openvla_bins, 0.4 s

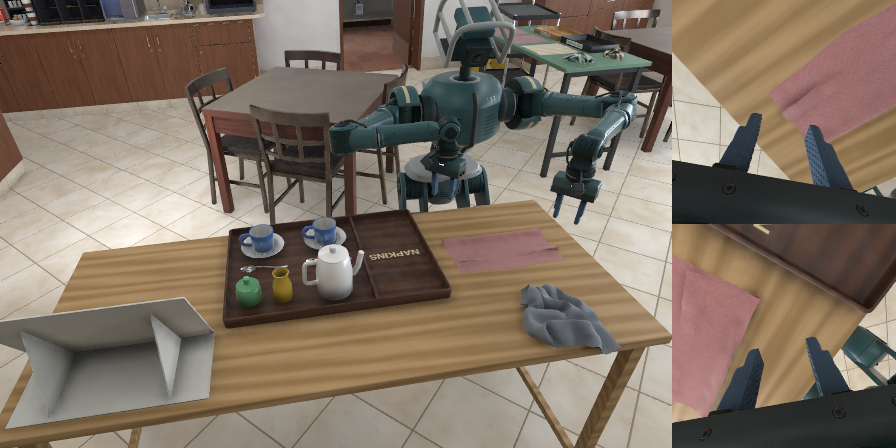R 330 -96 1392, 5 83 56, -76 -33 56, 45. L 649 -22 1270, 3 83 56, -77 -33 54, 45. Base. Camera 863, -4 -83 -56

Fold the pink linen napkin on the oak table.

140 151 114 130 168 155 104 125 120 158 129 171 156 105 128 128 128
